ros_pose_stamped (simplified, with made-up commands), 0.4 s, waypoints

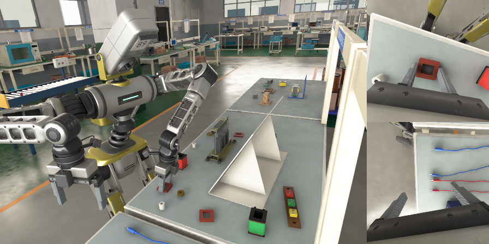R 379 -371 193, 0 0 -100, 87 50 0, 110. L 306 -27 16, -18 -6 -98, -33 95 0, 49. Base. Camera 953 -552 612, -65 66 -37, 73 68 -6
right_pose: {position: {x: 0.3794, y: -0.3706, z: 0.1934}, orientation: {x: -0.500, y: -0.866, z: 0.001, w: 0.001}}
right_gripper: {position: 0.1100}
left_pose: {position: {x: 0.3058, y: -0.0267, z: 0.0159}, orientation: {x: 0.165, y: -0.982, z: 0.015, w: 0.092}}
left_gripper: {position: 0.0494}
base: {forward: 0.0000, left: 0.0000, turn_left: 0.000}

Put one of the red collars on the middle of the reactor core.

left_pose: {position: {x: 0.3056, y: -0.0004, z: 0.0744}, orientation: {x: 0.206, y: -0.974, z: 0.020, w: 0.091}}
left_gripper: {position: 0.0399}
